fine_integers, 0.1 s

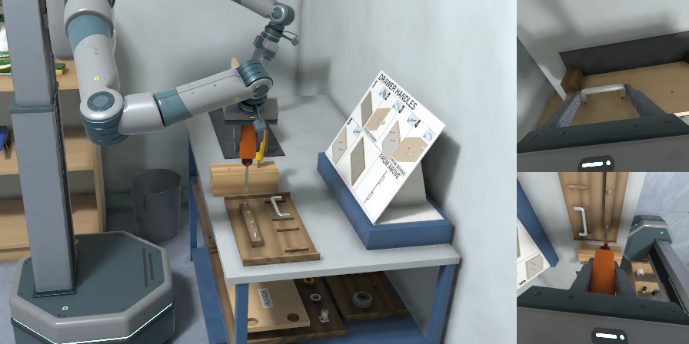R 455 -483 204, 5 49 -87, -99 10 0, 42. L 591 203 146, -42 0 -91, -1 -100 0, 105. Base. Camera 159 -1990 902, 19 87 -45, 98 -20 3
45480,-48327,20424,-18211,20136,4789,4182,59123,20275,14567,-30679,81,6719,10532,0,0,0

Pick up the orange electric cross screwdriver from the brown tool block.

45513,-48585,19897,-18196,20210,4762,3146,59119,20311,14584,-30682,82,6721,9536,4,-8,0
